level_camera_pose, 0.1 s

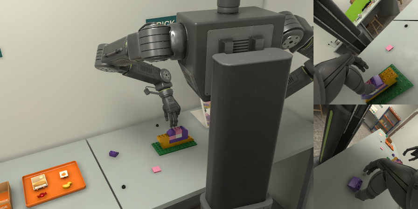R 380 772 1107, 0 100 1, -89 0 -45, 54, tips 12 6 104, 20 73 106, 5 73 105, -8 34 56, -18 33 50. L 36 686 1144, 2 100 3, -42 -2 91, 44, tips 12 -10 104, 20 -67 105, 5 -67 106, -8 -35 48, -18 -33 44. Base. Camera 817, -2 46 89, 100 3 0
R595693527500600501411500455054t500500500i500500500m500500500r500500500l500500500 L509672536502600503458498591044t500500500i500500500m500500500r500500500l500500500 B500500500

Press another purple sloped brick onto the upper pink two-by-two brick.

Ri500499500 L498663533501600504447497585055t501504500i500494500m500494500r500501504l500500503
